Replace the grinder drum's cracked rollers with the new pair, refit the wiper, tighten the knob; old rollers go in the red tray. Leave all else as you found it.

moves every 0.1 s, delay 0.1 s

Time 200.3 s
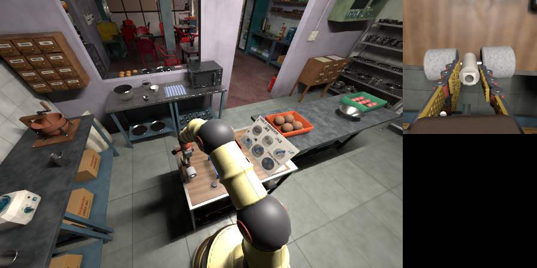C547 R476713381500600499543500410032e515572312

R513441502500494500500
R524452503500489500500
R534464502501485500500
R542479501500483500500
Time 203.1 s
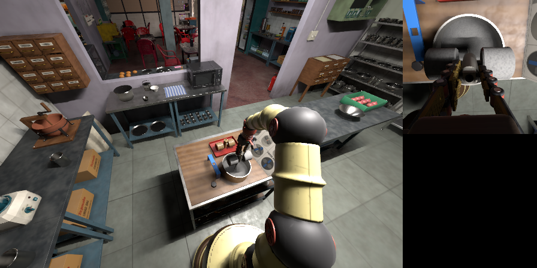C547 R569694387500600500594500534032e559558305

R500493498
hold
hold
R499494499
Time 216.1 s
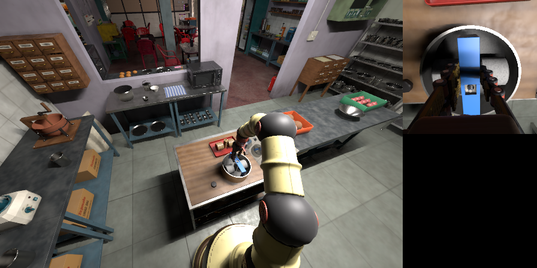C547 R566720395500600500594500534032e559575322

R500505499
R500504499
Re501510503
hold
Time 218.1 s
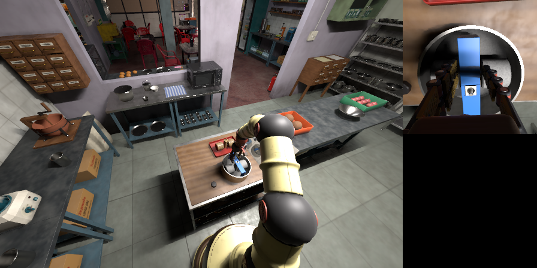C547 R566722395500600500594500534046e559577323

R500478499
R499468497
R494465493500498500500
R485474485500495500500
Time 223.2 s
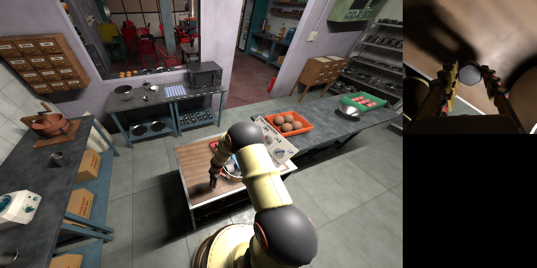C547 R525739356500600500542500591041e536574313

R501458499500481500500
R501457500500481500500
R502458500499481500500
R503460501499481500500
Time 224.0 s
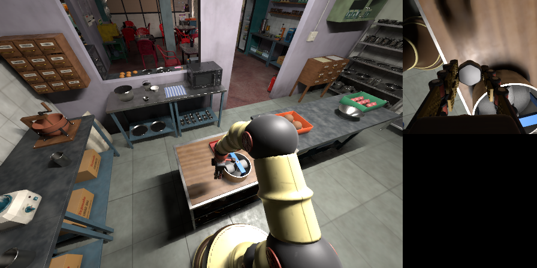C547 R529711359499600500492500600041e541558299

R532492520500481500500
R534494522500481499500
R534495523500480499500
R534495523501480499500
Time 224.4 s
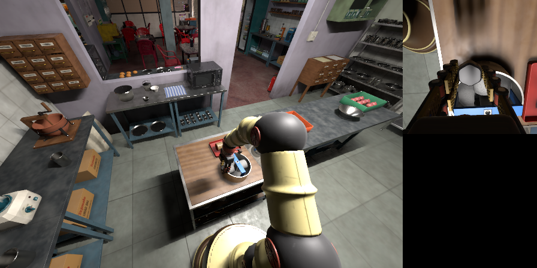C547 R541708368499600499465500594041e546558301

R535496522501481500500
R535496522501481500500
R535495523501481499500
R533496522501482499500
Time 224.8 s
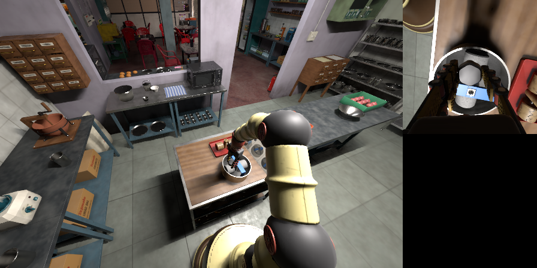C547 R555707378499600500440500580041e552560306

R530496520500484499500
R525498516500486499500
R518504511500490500500
R512511507501493500500
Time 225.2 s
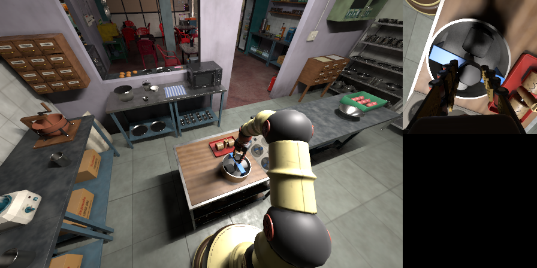C547 R567707387499600499423500564041e559565312

R506512503
R502509501
R500505499
hold
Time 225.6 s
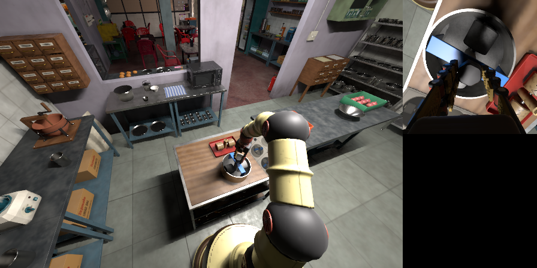C547 R568712388499600500421500561041e560567314

hold
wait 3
R500498498
hold
hold
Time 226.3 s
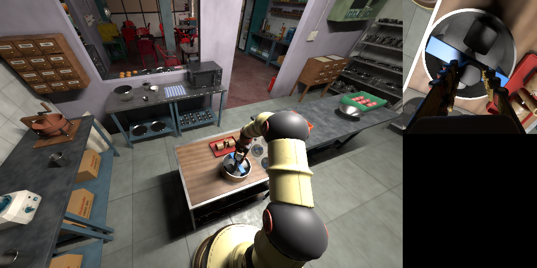C547 R568712388500600500421500561041e560568314

hold
R500499499
R500501498
R501503498
R501504498
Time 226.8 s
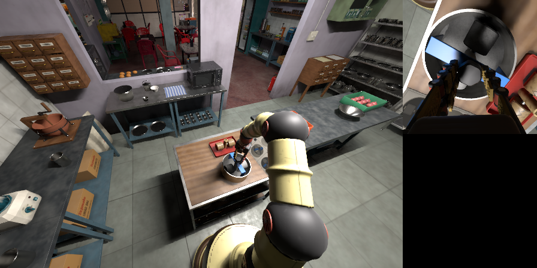C547 R568713388500600500421500561041e560568314

R500504499
R500504499
R500502499
hold
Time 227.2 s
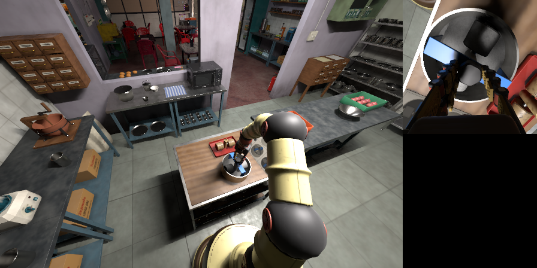C547 R568715388500600500421500561041e560569316

hold
R500500499500523500500
R500500499500546500500
R500500499500558500500
R500500499500559500500
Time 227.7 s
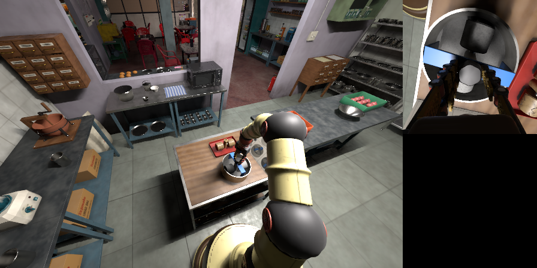C547 R568715388500600500444500583041e560569316

R500500499500559500500
R500500499500559500500
R500500499500559500500
R500500499500558500500
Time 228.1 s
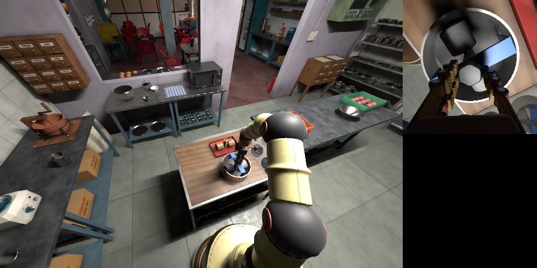C547 R568715388500600500524500597041e560569316

R500500499500558500500
R500500499500559500500
R500500499500559500500
R500500499500559500500
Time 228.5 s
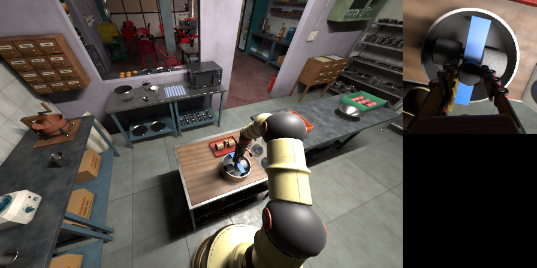C547 R568715388500600500592500538041e560569316

R500500499500559500500
R501500499500559500500
R501500499500559500500
R501500499500559500500
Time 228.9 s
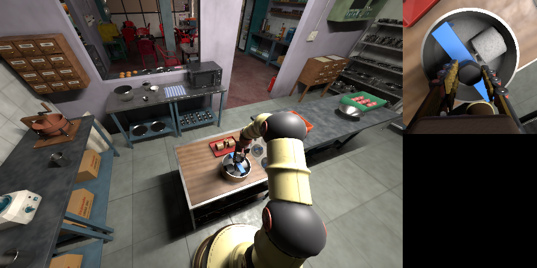C547 R568715388499600500594500467041e560569316

R500500499500559500500
R500500499500559500500
R500500499500558500500
R500500499500558500500
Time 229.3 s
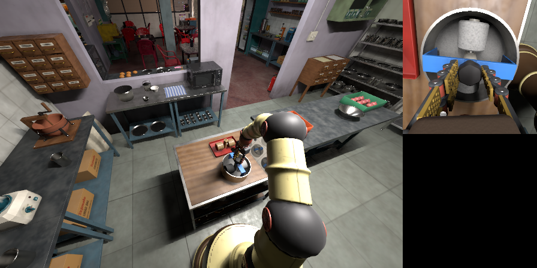C547 R569715388499600500538500408041e560569316

R500500499500559500500
R500500499500559500500
R500500499500559500500
R500500499500557500515
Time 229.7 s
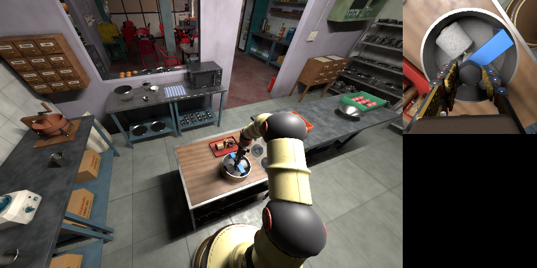C547 R569715388499600500458500409041e560569316

R500500499500548500511
R500500499500536500500
R500500499500520500500
hold
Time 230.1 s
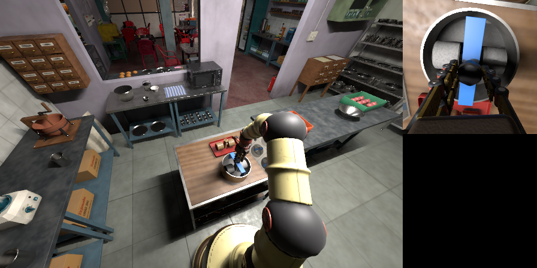C547 R569715388500600500408500460046e560569316

hold
R500498498500499500500
R500498498500494500500
R501498499500486500500
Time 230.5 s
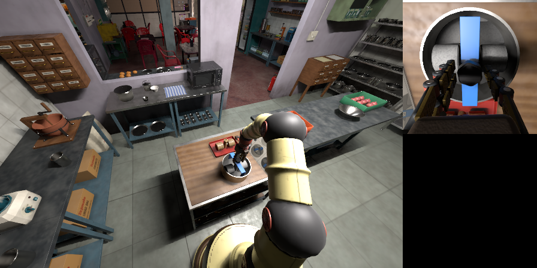C547 R568715388500600500408499461052e560569316

R501498499500468500500
R500498499500452500500
R500499499500444500500
R500498499500442500500
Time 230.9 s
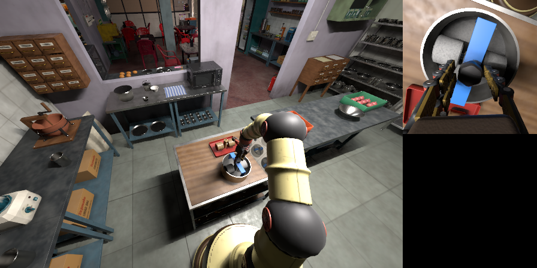C547 R569715388500600500431500427052e560569316

R500498499500442500500
R500498499500442500500
R500499499500442500500
R500499499500442500500
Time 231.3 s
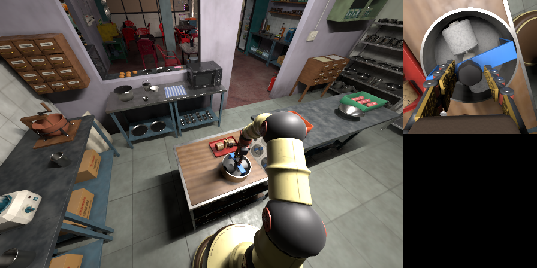C547 R569715388500600500508500400052e560569316

R500498499500442500500
R501498499500442500500
R501498499500442500500
R500499499500442500500
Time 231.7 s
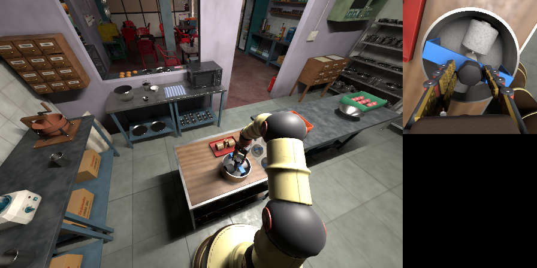C547 R569715388500600500579500439052e560569316

R500499499500442500500
R500498499500442500500
R500498499500442500500
R500498499500442500500
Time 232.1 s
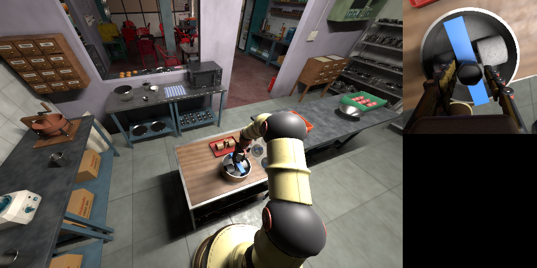C547 R569715388500600500598500518052e560569316

R500499499500442500500
R500498499500442500500
R500498499500442500500
R500498499500442500500
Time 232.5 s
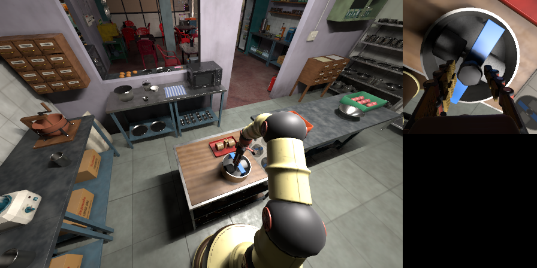C547 R568715388499600500544500590052e560569316

R500498498500442500500
R500498498500442500500
R500498499500442500500
R500499499500445500460
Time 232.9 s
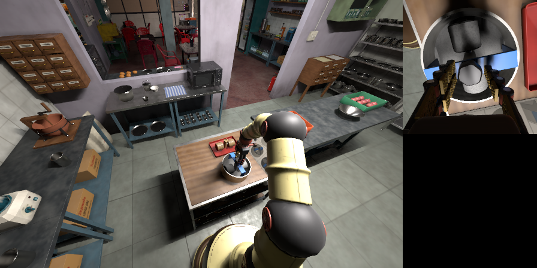C547 R568715388500600500472500596052e560569316

R500499499500459500460
R501498499501476500460
R501498499501490500500
R500498499500497500460
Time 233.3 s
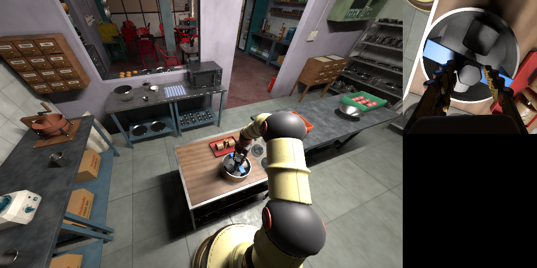C547 R568715388500600500423500564049e560569316

R500499498500500500460
R500499498500500500490
R500499498500500500490
R500499498500500500490
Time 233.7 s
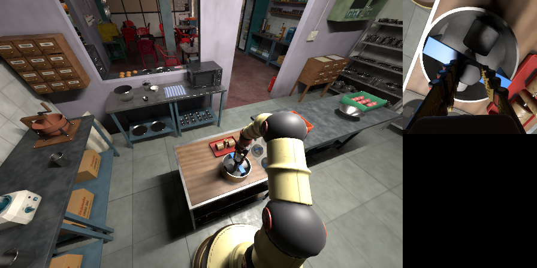C547 R568715388500600500421500562041e560569316

hold
hold
R500499498500523500500
R500499498500547500500
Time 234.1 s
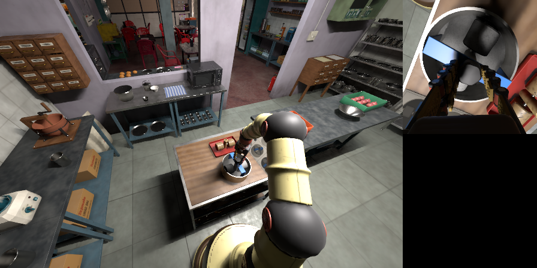C547 R568715388500600500428500570041e560569316

R500499498500558500500
R500499498500559500500
R500499498500559500500
R500499498500559500500
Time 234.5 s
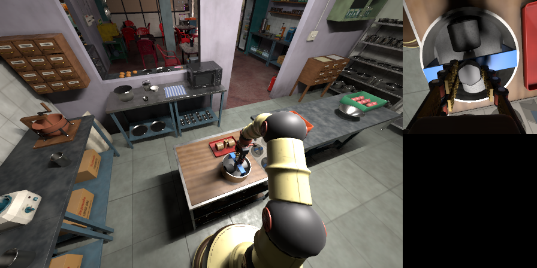C547 R568715388500600500493500600041e560569316

R500499498500559500500
R500499499500559500500
R500499499500558500500
R499499499500558500500
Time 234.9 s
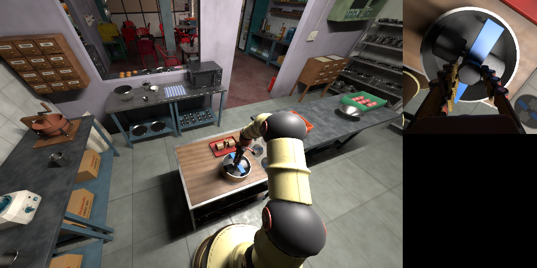C547 R569715388500600500577500564041e560569316

R499499499500558500500
R499499499501558500500
R500499499501558500500
R500499500500558500500
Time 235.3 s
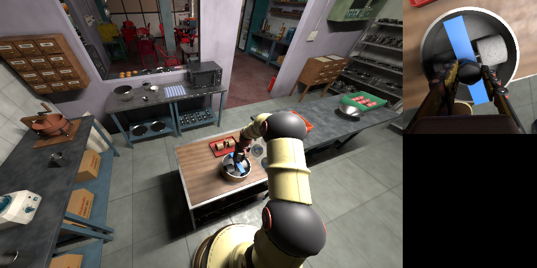C547 R568715388500600500599500486041e560569316

R500499500500558500500
R500499500500558500500
R500499500501558500500
R500499500501558499500
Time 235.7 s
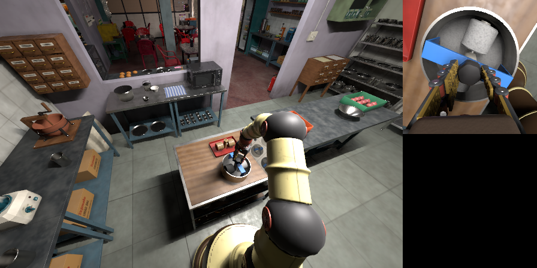C547 R568715388499600499565500424041e560569317

R500499500500559499500
R500499500500559500500
R501499500500558500500
R501499500500558500500
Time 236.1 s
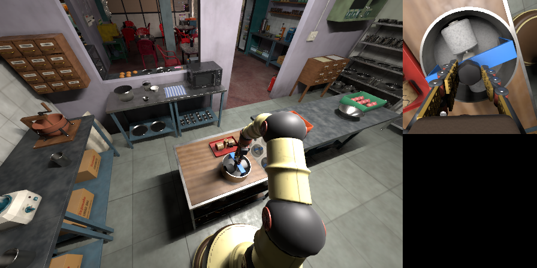C547 R568715388499600500476500403041e560569317

R501499499500558500500
R501499499500556500515
R501499499500547500511
R501499499500535500500
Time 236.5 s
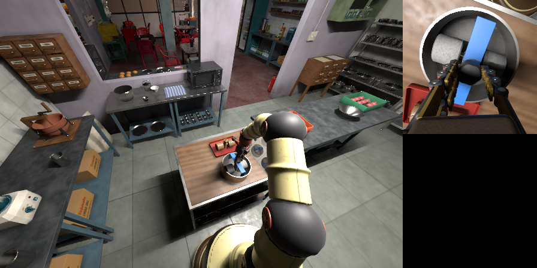C547 R568715388499600500419499441041e560569316

R501499499500520500500
hold
hold
R500498499500498500500
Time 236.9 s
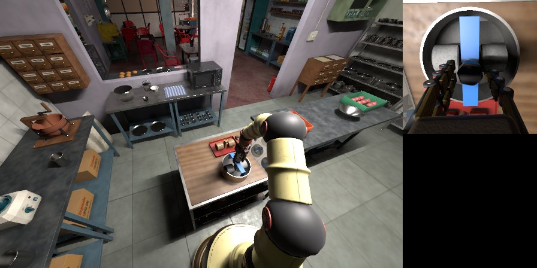C547 R568716388499600500407499463052e560569316

R500498499500493500500
R500498499500485500500
R500498499500468500500
R500498498500452500500
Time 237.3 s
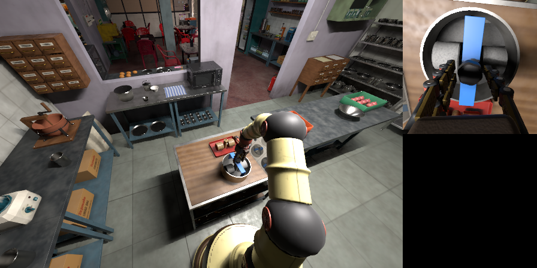C547 R568715388499600500414499449052e560569316

R500499498500444500500
R500499499500443500500
R500498499500442500500
R500498499500442500500
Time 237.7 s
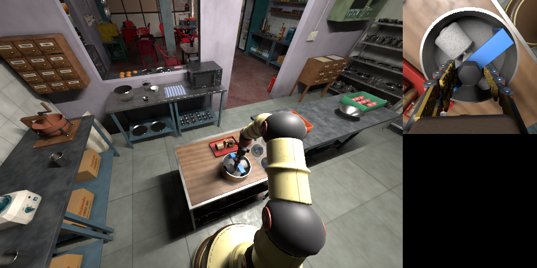C547 R568715388500600500476500403052e560569316

R500498499500442500500
R501499499500442500500
R501499499500442500500
R501499499500442500500
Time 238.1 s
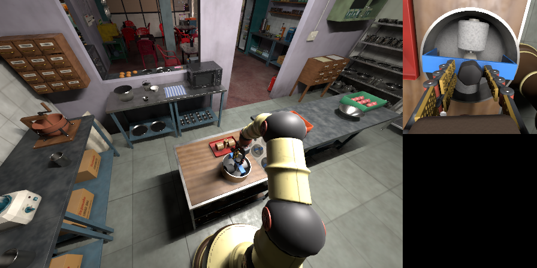C547 R569715388500600500556500417052e560569316

R500498499500442500500
R500498499500442500500
R500498499500442500500
R500498499500442500500
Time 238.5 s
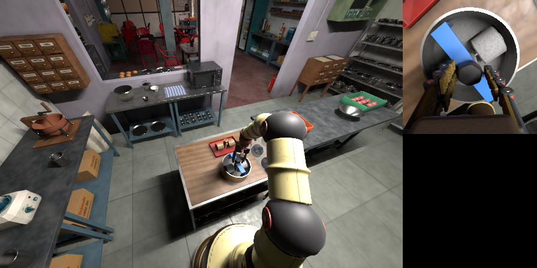C547 R568715388500600500599500486052e560569316

R500498499500442500500
R500499499500442500500
R500499499500442500500
R500498499500442500500
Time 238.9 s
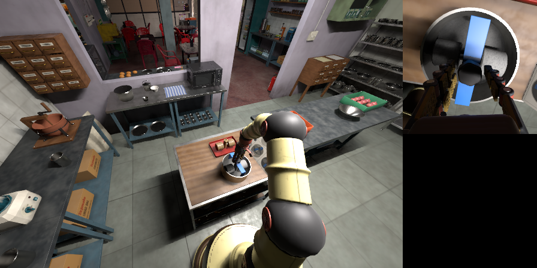C547 R568715388500600500577500564052e560569316

R501498499500442500500
R501498499500442500500
R500499499500442500500
R500498499500442500500
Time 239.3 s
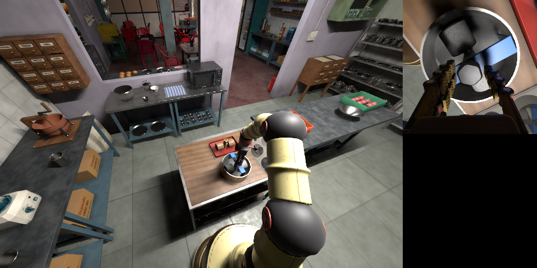C547 R569715388500600500493500600052e560569316

R500498499500442500500
R500498499500445500460
R500499499500459500460
R500499499500475500460
